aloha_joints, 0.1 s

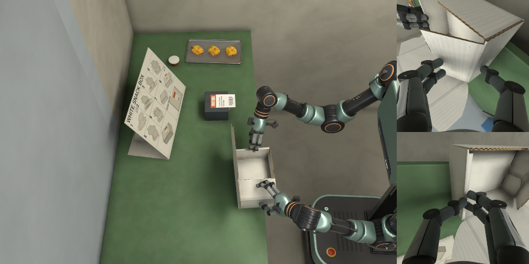R joints 28 0 94 29 -106 -86, 577 -125 865, 21 47 -86, -20 88 43, 0, tips 0 -1 141, 12 15 149, -12 9 147. L joints 0 0 118 38 -72 -62, 538 105 876, 63 -58 -52, -7 62 -78, 67, tips 0 42 146, 12 -44 147, -12 -41 147. Torso joints 641. Base. Camera 653 797 2368, 9 -55 -83, -100 -7 -6
[0.002, 0.008, 2.066, 0.657, -1.255, -1.088, 0.53, 0.000, 0.042, 0.146, 0.012, -0.044, 0.147, -0.012, -0.041, 0.147, 0.488, -0.005, 1.641, 0.507, -1.850, -1.506, 0.00, 0.000, -0.001, 0.141, 0.012, 0.015, 0.149, -0.012, 0.009, 0.147, 0.641, 0.000, 0.000, 0.000]

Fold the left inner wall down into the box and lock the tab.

[0.122, -0.046, 2.007, 0.546, -1.467, -1.129, 0.52, 0.000, 0.042, 0.146, 0.012, -0.039, 0.147, -0.012, -0.041, 0.147, 0.475, -0.017, 1.598, 0.474, -1.833, -1.525, 0.00, 0.000, -0.003, 0.143, 0.012, 0.003, 0.145, -0.012, 0.001, 0.145, 0.640, 0.000, 0.000, 0.000]
